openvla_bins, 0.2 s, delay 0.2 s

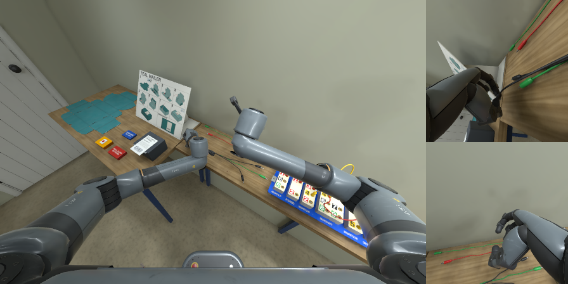R 128 -62 611, -32 19 93, 88 -30 37, 16, tips 17 24 107, 26 69 109, 6 44 75, -13 40 66. L -142 0 789, -53 37 77, -2 90 -44, 0, tips 16 -36 107, 25 -57 110, 6 -44 63, -13 -42 56. Base. Head 0 48. Camera 622, 0 -67 -74

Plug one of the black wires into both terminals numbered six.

127 143 130 113 138 107 43 128 128 128 128 128 128 128 128 128 128 128 128 127 129 124 135 141 92 0 128 128 128 128 128 128 128 128 128 128 128 128 128 128 128 128 128
